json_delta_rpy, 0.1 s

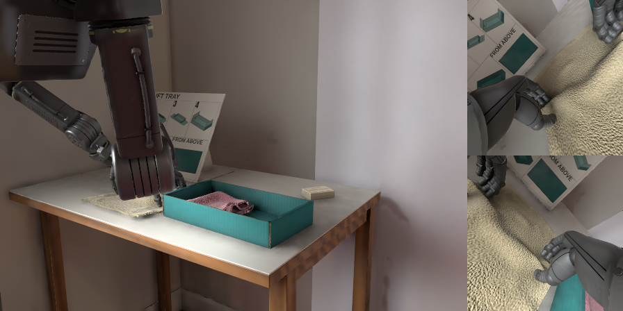R 437 51 754, 2 0 -100, 100 3 2, 28, tips 12 20 104, 17 60 105, 3 61 105, -11 62 103, -23 64 92. L 459 223 754, 1 -1 -100, -98 19 -1, 28, tips 13 -20 104, 17 -60 105, 3 -61 105, -11 -62 102, -23 -64 92. Base. Camera -332 -656 1082, 82 53 -20, 54 -84 -1

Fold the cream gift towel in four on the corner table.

{"right": {"grip": 0.48, "thumb": {"thumb_x": -0.3, "thumb_y": -1.1, "thumb_z": -0.5}, "middle": {"middle_x": 0.0, "middle_y": 1.5, "middle_z": 0.6}}, "left": {"grip": 0.49, "thumb": {"thumb_x": -0.1, "thumb_y": 2.1, "thumb_z": 0.5}, "index": {"index_x": 0.0, "index_y": -1.0, "index_z": 0.2}}}
